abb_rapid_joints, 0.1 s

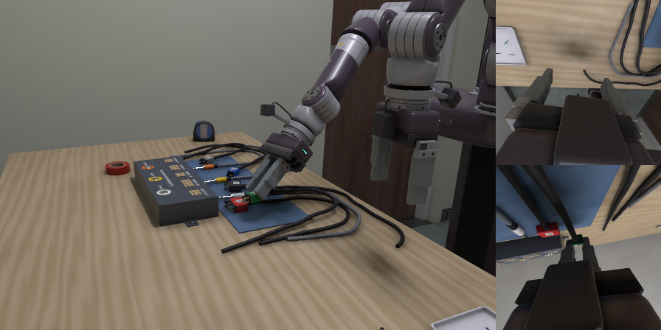R joints -38 59 27 45 -74 11 -92, 630 198 60, 68 29 -68, -34 94 6, 19. L joints 28 31 18 85 0 46 -28, 458 398 131, 1 0 -100, 0 -100 0, 94. Torso joints 679. Camera 839 950 366, -23 -92 -31, -97 24 1
T_ROB_R: MoveAbsJ [-37.5,58.6,26.6,44.9,-73.5,11.1,-92.1], vmax, fine, tool0;
T_ROB_R: g_MoveTo 18.8;
T_ROB_L: MoveAbsJ [27.8,30.7,17.7,84.5,0.3,46.4,-28.0], vmax, fine, tool0;
T_ROB_L: g_MoveTo 94.0;
Set_torso [678.9];

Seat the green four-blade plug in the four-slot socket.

T_ROB_R: MoveAbsJ [-34.2,55.6,25.8,47.6,-63.9,10.4,-84.0], vmax, fine, tool0;
T_ROB_R: g_MoveTo 0.2;
T_ROB_L: MoveAbsJ [27.7,30.8,17.7,84.5,0.3,46.5,-27.9], vmax, fine, tool0;
